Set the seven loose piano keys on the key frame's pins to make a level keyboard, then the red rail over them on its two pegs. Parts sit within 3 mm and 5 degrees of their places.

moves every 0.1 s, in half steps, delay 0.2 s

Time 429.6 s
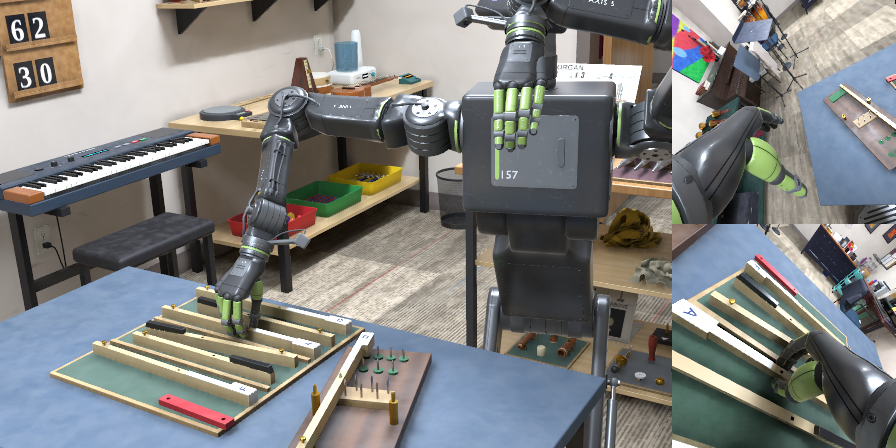C518 R441678640500600500444500417015t515532625i522563625m505562626r490541566l479539560e465587723 L557573581501600501532499595096t515512623i521394624m504394625r487393622l472396602e639543592

Rt500505499i499494500m500495499
Rt500507498i500494500m500493498
Rt500509496i500494499m500492496
Ri500491498m500492496
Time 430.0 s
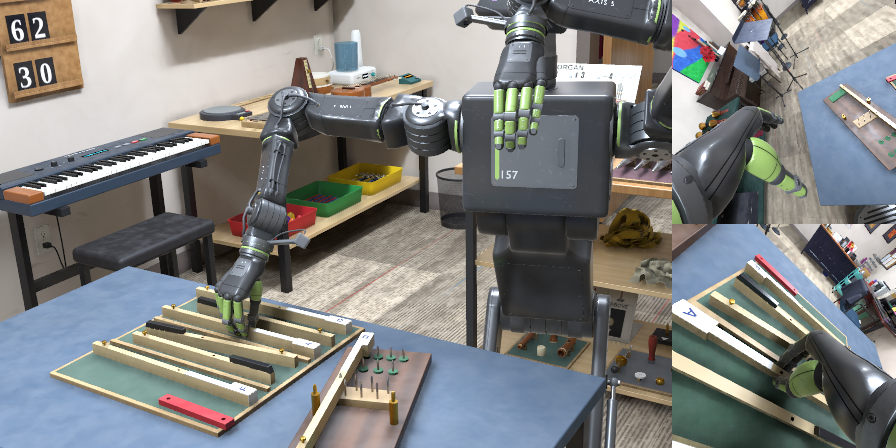C518 R441677640500600500444500417009t515534625i521558626m504558626r490541566l479539560e465587723 L557573581501600501532499595096t515512623i521394624m504394625r487393622l472396602e639543592

Rt500511496i499490497m500493496
Rt501514496i499492497m501493496
hold
hold
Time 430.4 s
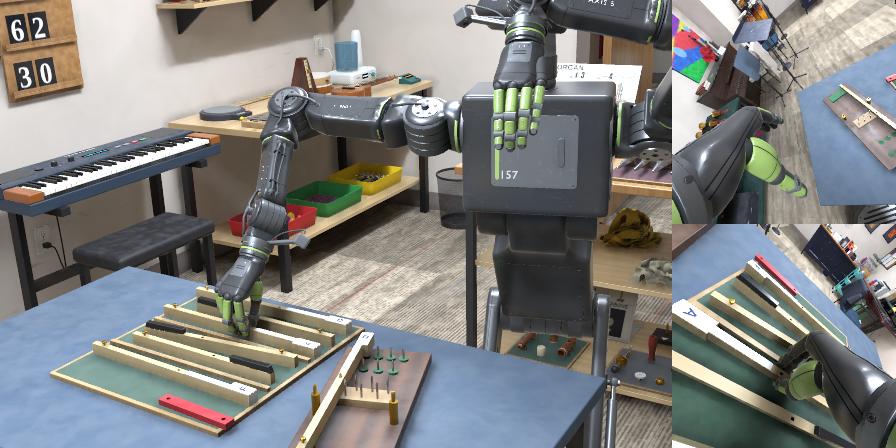C518 R441678640500600500444500417008t515533625i521555626m503556625r490541566l479539560e465587723 L557573581501600501532499595096t515512623i521394624m504394625r487393622l472396602e639543592

R502478500
R502460500
R502444502
R504434502
R504434502
